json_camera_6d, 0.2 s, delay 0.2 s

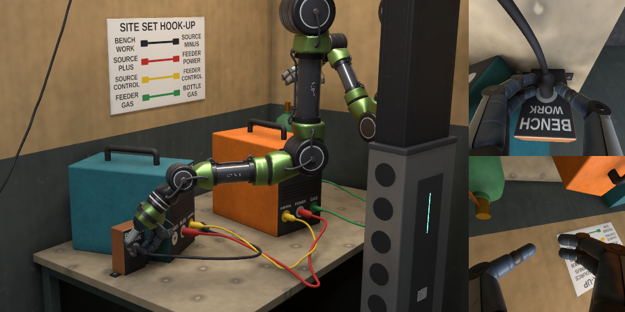R 186 -269 2283, -80 54 25, -30 1 -95, 31, tips 0 -24 129, 12 24 130, -12 24 130. L -254 252 1674, -29 82 49, -69 17 -70, 28, tips 0 22 143, 12 -24 146, -12 -23 146. Base. Camera 712, 0 -97 -24
{"right": {"position": [0.186, -0.269, 2.283], "rotation": [0.521, 0.839, -0.159, -0.300, 0.006, -0.954], "gripper": 0.031, "thumb": [0.000, -0.024, 0.129], "index": [0.012, 0.024, 0.130], "middle": [-0.012, 0.024, 0.130]}, "left": {"position": [-0.254, 0.252, 1.674], "rotation": [0.657, 0.547, -0.519, -0.694, 0.169, -0.700], "gripper": 0.028, "thumb": [0.000, 0.022, 0.143], "index": [0.012, -0.024, 0.146], "middle": [-0.012, -0.023, 0.146]}, "base": [0.000, 0.000, 0.000]}

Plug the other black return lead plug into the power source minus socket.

{"right": {"position": [0.186, -0.269, 2.283], "rotation": [0.520, 0.840, -0.158, -0.300, 0.006, -0.954], "gripper": 0.031, "thumb": [0.000, -0.024, 0.129], "index": [0.012, 0.023, 0.130], "middle": [-0.012, 0.024, 0.130]}, "left": {"position": [-0.250, 0.243, 1.669], "rotation": [0.657, 0.546, -0.519, -0.694, 0.169, -0.700], "gripper": 0.034, "thumb": [0.000, 0.025, 0.145], "index": [0.012, -0.025, 0.146], "middle": [-0.012, -0.025, 0.147]}, "base": [0.000, 0.000, -0.001]}
